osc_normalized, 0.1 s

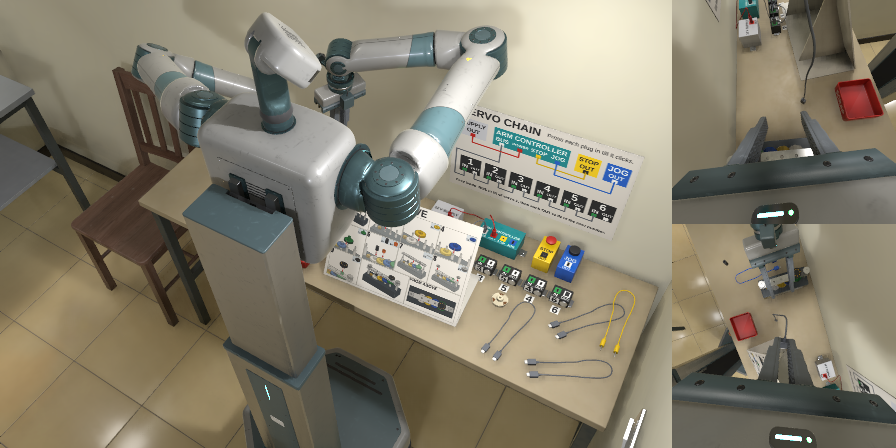R 425 125 390, 7 15 -99, 89 -45 0, 14. L 471 267 161, 0 -57 -82, -100 0 0, 62. Base. Camera -663 -660 1528, 52 40 -75, 53 -84 -8

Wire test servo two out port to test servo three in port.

[0.012, -0.008, 0.096, 0.052, -0.028, 0.108, 1.00, -0.014, -0.002, 0.006, -0.003, 0.002, 0.000, -0.14, 0.000, 0.000, 0.000]
